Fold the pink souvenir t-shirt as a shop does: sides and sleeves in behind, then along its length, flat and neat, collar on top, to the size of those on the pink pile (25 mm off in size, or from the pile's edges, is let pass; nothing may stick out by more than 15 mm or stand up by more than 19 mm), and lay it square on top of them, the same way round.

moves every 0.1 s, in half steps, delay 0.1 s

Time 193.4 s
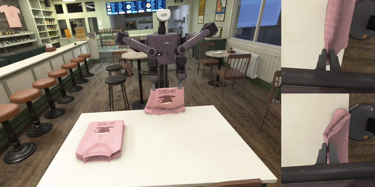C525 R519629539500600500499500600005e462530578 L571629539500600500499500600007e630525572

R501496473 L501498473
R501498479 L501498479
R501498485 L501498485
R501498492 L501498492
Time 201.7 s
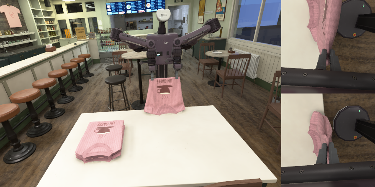C525 R519619573500600500498500600005e451524588 L571619573500600500499500600007e638519579

hold
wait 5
R503500499500502500500 L501498498
R502500494 L500498494
R501500490 L500498487
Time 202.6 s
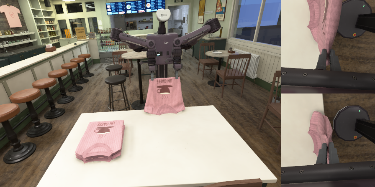C525 R519619573500600500499500600005e451524588 L571619573500600500499500600007e638519579

R501498484 L499500483
R500498475 L501500477
R501498471 L501498473
R501500471 L501498471
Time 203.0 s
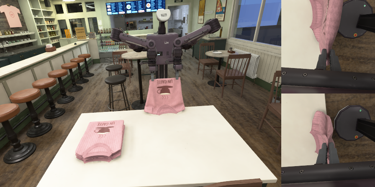C525 R519619568500600500499500600005e452524587 L571619569500600500499500600007e638520579

R500500468e510496495 L502500469
R500498468 L502500469
R502496469 L499498470
R501498471 L499498470
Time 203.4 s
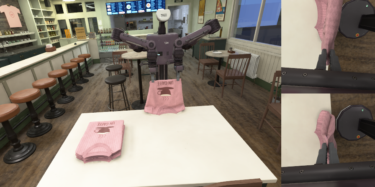C525 R519619561500600500499500600005e454524586 L571620561500600501499499600007e637520578

R499500470 L500498468
R499500470 L502498469498500499500
R499498470 L502498469
R500498468 L499498470
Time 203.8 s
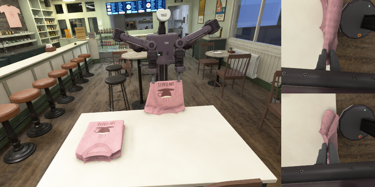C525 R519620554500600500499500600005e457524584 L571619554500600500499500600007e636521577

R500498468 L499498470e485496493
R499498470 L499498470
R499498470 L500498468
R501498471 L501500471
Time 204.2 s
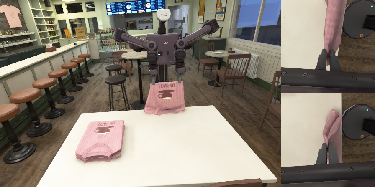C525 R519619546500600500499500600005e459524582 L571619547500600500499500600007e633520576

R501498471 L501498471
R500498475 L500498475
R500498481 L500498481
R500498487 L500498487
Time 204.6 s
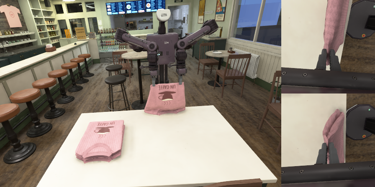C525 R519619539500600500499500600005e462525580 L571619540500600500499500600007e631521574

R498498493 L500498494
Re509496499 L501498498
hold
R501498503
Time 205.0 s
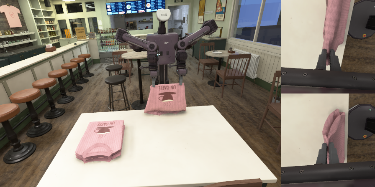C525 R519619537500600500499500600005e463525580 L571619537500600500499500600007e630521574

hold
hold
hold
hold
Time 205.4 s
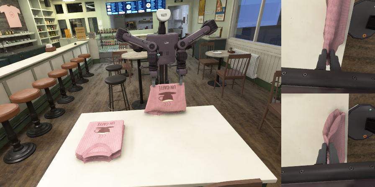C525 R519619537500600500499500600005e463524580 L571619537500600500499500600007e630521574

hold
hold
hold
hold
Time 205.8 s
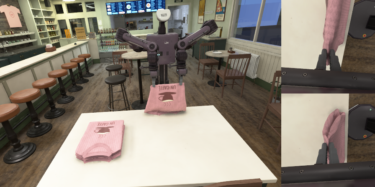C525 R519619537500600500499500600005e463524580 L571619537500600500499500600007e630521574

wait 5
R501496503 L499496502
R501492503 L499492502500498500500
R502488501498500499500 L499488502
R502484501 L501484503
R500480500 L502480501
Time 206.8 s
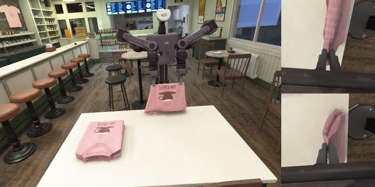C525 R519618537500600500499500600005e463524580 L571618537500600500498500600007e630521574

R501476498 L503476499
R503474497 L501472496
R504470495 L502470494
R502468494 L503468492
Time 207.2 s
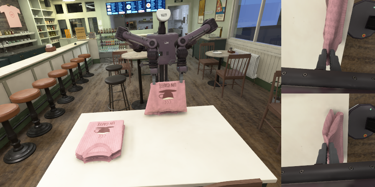C525 R520614536500600499499501600005e464522581 L571613536500600500499500600007e631519576

R503466492 L503468491
R503468491 L503468491
R503470491e524476504 L504468489
R504470489e529470508 L504470489
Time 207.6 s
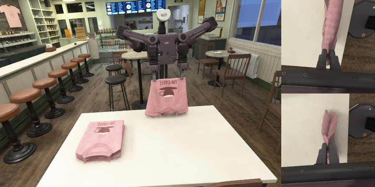C525 R520607533500600499499501600005e465519582 L572607534500600500498500600007e630516577

R504470487e526478504 L506472489
R505470485 L504472487
R506472483501500498500 L502472482501500503500
R505474478 L503472478
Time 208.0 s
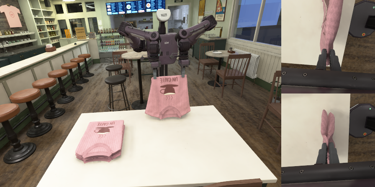C525 R522600530500600499499501600005e470514584 L573600531500600500498500600007e629514578

R506474477501500498500 L504472476499500502500
R508474477499500496500 L502474475499500504500
R508476477 L502476475499500504500
R508478475499500496500 L499478477499500504500
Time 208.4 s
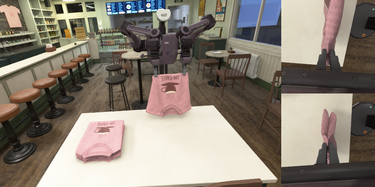C525 R523595524502600500499500600005e474513583 L574595525498600500499500600007e627512579

R508480475 L500482475499500504500
R508484475499500496500 L500486475501500504500
R510488476499500496500 L499488477501500504500
R510490476500500494500 L497488478499500504500
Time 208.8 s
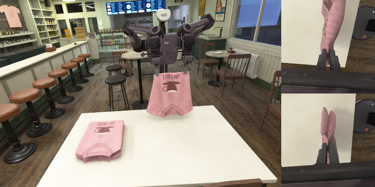C525 R525591518505600500499501600005e479513582 L574591519495600500499500600007e625512578

R513490479500500494500 L495488477498500506500
R513490479500500494500 L493488477499500508500
R516490478501500492500 L491490476499500508500
R518490477501500492500 L489492477499500508500
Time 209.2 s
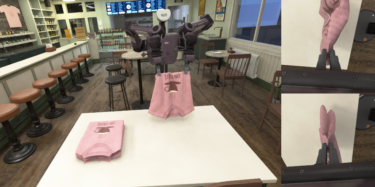C525 R528589512510600500499500600005e484514580 L573589513490599500499500600007e622512577

R520490477499500491500 L487492477499500508500
R522492478499500489500 L485492476499500510500
R522494478500500487500 L483492475500500513500
R524494478499500489500 L482494477501500511500
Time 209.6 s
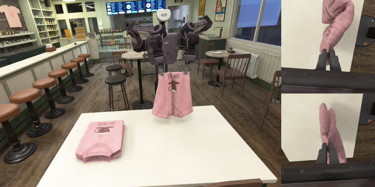C525 R533587506517599500499500600005e489517578 L570587507483599500499500600007e619514575

R521494480499500489500 L483494480499500510500
R520496483499500489500 L485494482499500510500
R517498487501500492500 L488496485499500508500
R513498492500500494500 L489498490500500506500
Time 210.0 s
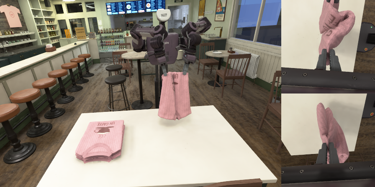C525 R538586501525597500499501600005e494520576 L567586501475597500499500600007e616517573

R511498493500500494500 L490498492500500506500
R507498498 L493498496
R504500501499500496500 L494498498499500504500
hold
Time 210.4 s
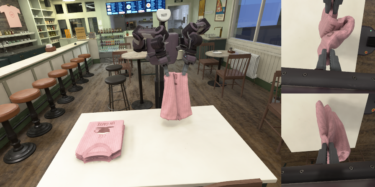C525 R541586498529596500499500600005e498522575 L565586498471596500499500600007e614518571

R498500506
hold
hold
hold
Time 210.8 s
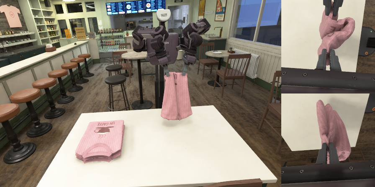C525 R541586497530595500499501600005e498523575 L564586498470595500499500600007e615518571

hold
R497500509 L498500506
R496500511
hold
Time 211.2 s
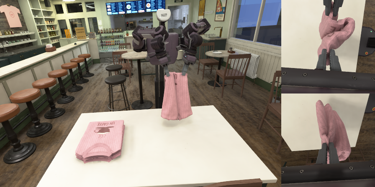C525 R541586497530595500499501600005e497523575 L564586498470595499499500600007e615518571

hold
hold
hold
hold
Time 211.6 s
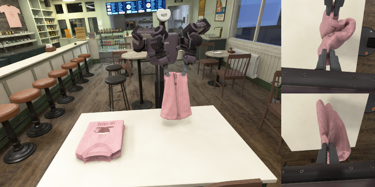C525 R541586498530595500499501600005e497522575 L564586498470595500499500600007e615518571

hold
hold
hold
hold
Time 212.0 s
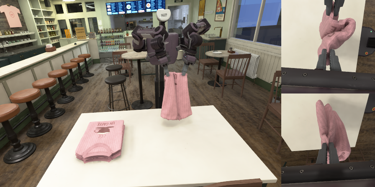C525 R541586498530595500499501600005e497522575 L564586498470595500499500600007e615518571

hold
hold
hold
hold
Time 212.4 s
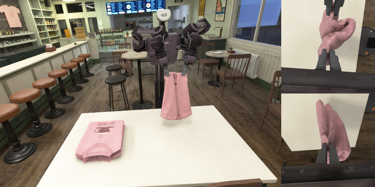C525 R541586498530595500499501600005e497522575 L564586498470595500499500600007e615518571

hold
R496500505499502502500 L501498504501500498500
R495502503 L501498503499500496500
R492500499499500504500 L502500501497500497500
R489500496496500505500 L505500497495500496500
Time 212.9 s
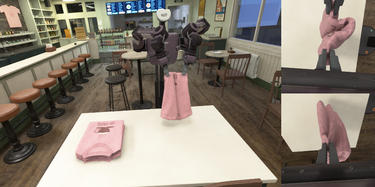C525 R540586497529596499500501600005e497523575 L565586497472596499499501600007e614518571

R487500494494500506500 L511500493494500494500
R484500491494500506500 L510498489492500491500
R481500487491500508500 L511498487490500491500
R480500485489502509500 L512500483490498492500
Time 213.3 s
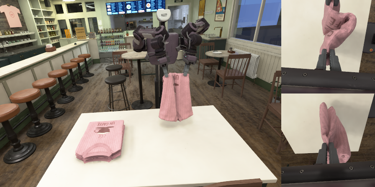C525 R538586494524597495499505600005e499523575 L567586495477597494499506600007e613518572

R478502482488502511500 L515502480489498490500
R477502480488502511500 L516502478487498489500
R477502475486502510500 L514500475487498489500
R477502475486502510500 L513500473487498489500
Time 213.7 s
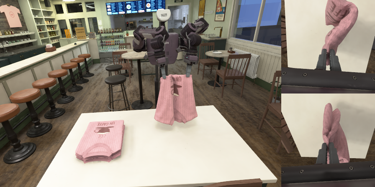C525 R533587488516598486500514599005e500523575 L570587489484598485498515599007e612517572

R477502475486502510500 L511502472486498491500
R477502474485502508500 L511502472486498491500
R480502472485502508500 L511502472486498491500e483520488
R482504473485502506500 L507502473485498493500e486526485
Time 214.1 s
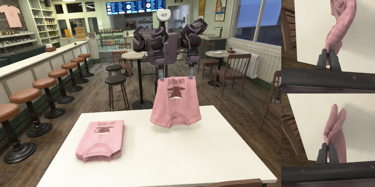C525 R528588481509597476500524597005e500524574 L573587482492597475499525597007e609518571

R486504472485502506500 L506502470485498493500e484526486
R486504472485502506500 L506504470485498493500e481522487
R489502471484500503500 L504504470485500495500e483520488
R487502468484502503500 L502504469486500498500e483526488
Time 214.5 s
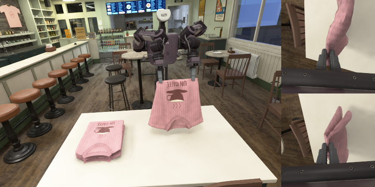C525 R526589474504594466499534594005e500526573 L574589474497594465499535594007e608521569

R489506465484502503500 L499504464484498497500e480532485
R490508461482502503500 L499506460482498496500e476534484
R489508456482502503500 L497510457482498496500
R490512459482500503500 L497512457482498498500
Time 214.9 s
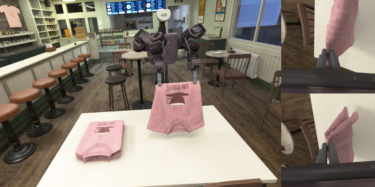C525 R523590464502589455500545589005e501530572 L574590465499589455499545589007e606526567

R492514461482500503500 L499512460484500499500
R490514467485502501500 L499514466486500498500
R492514479487500500500 L495514475488500498500
R490516491492500499500 L496516488492500499500
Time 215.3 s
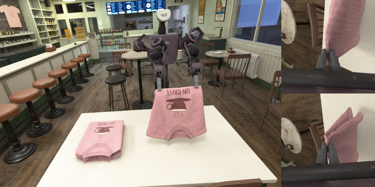C525 R522594455500584445499555584005e505538570 L574594455501584445499555584007e602531565

R485522506496502499500 L494516500496500499500e484530492
R482528522497504497500e466504495 L488518511499504497500e485524493
R474532534498508493500e436496496 L481518519500506494500e487518496
R470532541501508492500e425496498 L474518523499508491500e482514496
